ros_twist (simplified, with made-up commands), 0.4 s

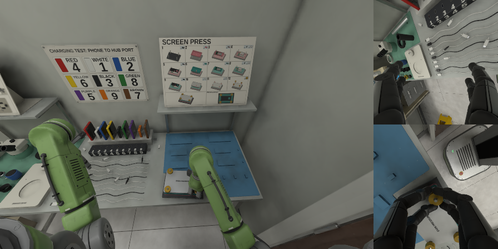R 386 -37 67, 0 -1 -100, -90 44 0, 1, tips 18 -15 147, 18 2 142, -18 15 147, -18 -3 143. L 417 505 223, 19 47 -86, -26 -82 -50, 126, tips 18 74 147, 18 -74 146, -18 -74 146, -18 74 147. Base. Camera 116 5 725, 74 3 -68, 4 -100 0

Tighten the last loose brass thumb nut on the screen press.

right_twist: {linear: {x: 0.000, y: 0.000, z: -0.002}, angular: {x: 0.01, y: 0.00, z: 0.13}}
right_gripper: {position: 0.003}
right_thumb: {thumb_x: 0.000, thumb_y: 0.000, thumb_z: 0.000}
right_index: {index_x: 0.000, index_y: 0.000, index_z: 0.000}
right_middle: {middle_x: 0.000, middle_y: 0.000, middle_z: 0.000}
right_ring: {ring_x: 0.000, ring_y: 0.000, ring_z: 0.000}
left_twist: {linear: {x: 0.000, y: 0.000, z: 0.000}, angular: {x: 0.00, y: 0.00, z: 0.00}}
left_gripper: {position: 0.126}
left_thumb: {thumb_x: 0.000, thumb_y: 0.000, thumb_z: 0.000}
left_index: {index_x: 0.000, index_y: 0.000, index_z: 0.000}
left_middle: {middle_x: 0.000, middle_y: 0.000, middle_z: 0.000}
left_ring: {ring_x: 0.000, ring_y: 0.000, ring_z: 0.000}
cmd_vel: {linear: {x: 0.000, y: 0.000}, angular: {z: 0.000}}
